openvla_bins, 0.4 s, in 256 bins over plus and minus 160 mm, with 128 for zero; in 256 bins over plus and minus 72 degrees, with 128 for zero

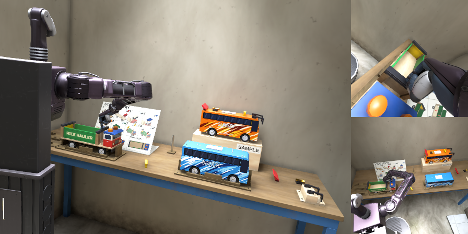R -425 59 1521, -11 97 20, -96 -16 25, 0, tips 17 37 68, 13 48 107, 5 37 62, -8 33 56, -19 33 50. Base. Camera 1358, 11 -97 -20

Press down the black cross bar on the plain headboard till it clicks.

129 114 125 128 128 128 0 128 128 128 130 116 127 128 128 128 128 128 128 128 128 128 128 128 128
